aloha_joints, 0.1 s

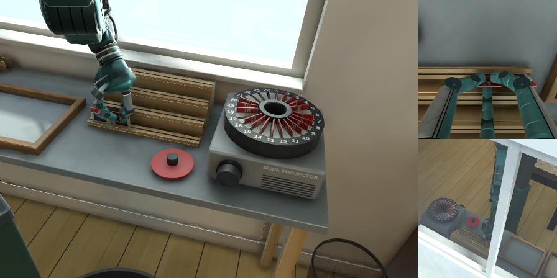R joints -56 19 52 -22 -105 -34, 295 245 53, 0 0 -100, -2 100 0, 12, tips 0 -13 153, 13 7 152, -13 8 152. Torso joints 838. Base. Camera -99 -412 591, 59 50 -63, 69 -72 7
[-0.976, 0.331, 0.914, -0.390, -1.825, -0.596, 0.08, 0.000, -0.013, 0.153, 0.013, 0.007, 0.152, -0.013, 0.008, 0.152, 0.838, 0.000, 0.000, 0.000]

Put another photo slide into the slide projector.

[-0.976, 0.331, 0.913, -0.391, -1.825, -0.596, 0.03, 0.000, -0.008, 0.153, 0.009, 0.005, 0.152, -0.009, 0.006, 0.152, 0.838, 0.000, 0.000, 0.000]
